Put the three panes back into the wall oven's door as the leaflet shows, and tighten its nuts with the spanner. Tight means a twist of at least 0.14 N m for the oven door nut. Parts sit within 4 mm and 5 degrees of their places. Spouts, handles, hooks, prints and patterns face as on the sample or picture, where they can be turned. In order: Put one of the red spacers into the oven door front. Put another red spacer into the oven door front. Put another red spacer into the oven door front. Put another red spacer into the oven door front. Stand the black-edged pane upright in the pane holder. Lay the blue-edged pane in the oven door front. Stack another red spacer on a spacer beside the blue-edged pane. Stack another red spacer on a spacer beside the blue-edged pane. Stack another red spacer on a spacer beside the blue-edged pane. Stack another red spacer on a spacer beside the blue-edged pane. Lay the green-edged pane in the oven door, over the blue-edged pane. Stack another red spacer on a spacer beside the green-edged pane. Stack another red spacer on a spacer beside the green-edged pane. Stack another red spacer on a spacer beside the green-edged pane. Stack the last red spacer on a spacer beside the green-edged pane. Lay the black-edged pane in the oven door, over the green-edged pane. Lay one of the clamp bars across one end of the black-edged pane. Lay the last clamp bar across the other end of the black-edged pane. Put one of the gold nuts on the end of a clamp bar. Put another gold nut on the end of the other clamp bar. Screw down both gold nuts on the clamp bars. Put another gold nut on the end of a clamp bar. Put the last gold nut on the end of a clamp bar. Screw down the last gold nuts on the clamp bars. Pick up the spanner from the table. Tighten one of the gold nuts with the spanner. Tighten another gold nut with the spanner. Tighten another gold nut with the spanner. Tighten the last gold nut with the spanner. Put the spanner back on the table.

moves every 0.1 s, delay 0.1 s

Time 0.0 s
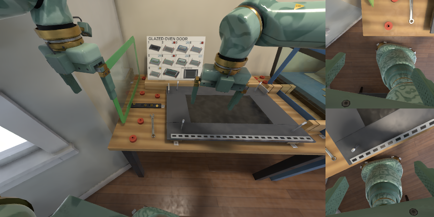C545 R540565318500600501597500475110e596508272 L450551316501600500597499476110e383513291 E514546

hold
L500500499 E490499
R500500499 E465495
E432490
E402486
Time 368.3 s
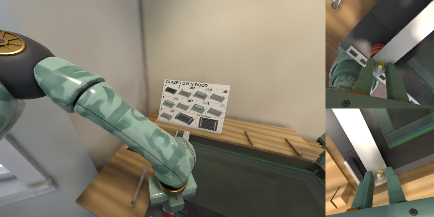C530 R662604316500600501414500552021e633547249 L505604288500600501598499521021e446507294 E500530

hold
R500499500500500500497 L500500500500501499497
R500499500500500500496 L500500500500501499496
L500500499500500500500
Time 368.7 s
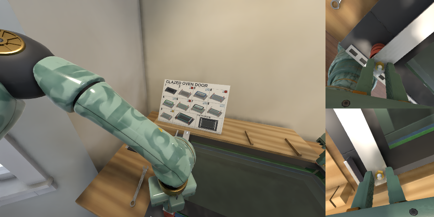C530 R663604316500600501414500551018e633547249 L505604288501600501598499522018e446508294 E500530

R500499499500500500497 L500500499500500500497
hold
R499499500500500500497 L500499500500500500497
hold
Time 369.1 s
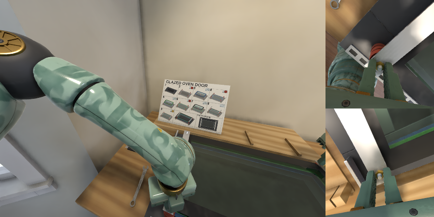C530 R663604316500600501414500551014e633547249 L505604288501600501598499522014e446508295 E500530

hold
R499500500500502501500 L500499500501502500500
R499500500500514501500 L500499500501514500500
R499500500500527500500e500496500 L500499500500527500500
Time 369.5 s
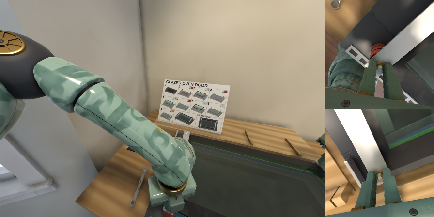C530 R663604316500600501415500552012e633547249 L505604288501600501598499521013e446508295 E500530

R499500500500539500500 L500499500500539500500
R500500500500548500500 L500499500500548500500
R500500500500551500500 L500499499499551500500
R500500500500551500500 L501500499499551500500
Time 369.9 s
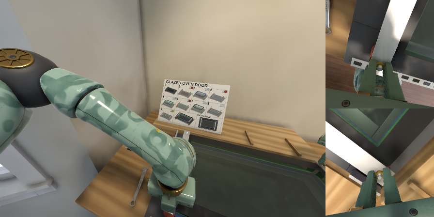C530 R662604316500600501456499590012e633546249 L505604288500600501594500465013e443514298 E500530

R500500500500552500500 L501500499500551499500
R499500500500552500500 L501500499500551499500
R499500500500551500500 L501500499500551500500
R499500500500551500500e499495499 L501500499499552500500
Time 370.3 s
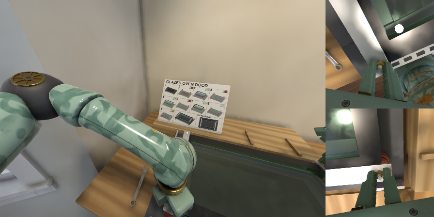C530 R663604316500600500533500595012e633546249 L505604288500600500542500409013e439523302 E500530

R499500500500551500500 L501500499499551500500
R499500500500551500500 L501500499500551499500
R499500500500551500500 L501500498500551499500e495524504
R499500500501552500500 L501500498499552500500
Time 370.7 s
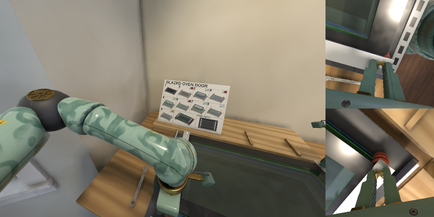C530 R663604316500600500590500544012e633545250 L505605288500600500465500406013e437533304 E500530

R499500500501552500500 L501500498499552500500
R499500499500551501500 L501500498500552499500
R499500499500551501500 L500500498500552499500
R499500500500551500500e500496500 L500500498499551500500e498523501
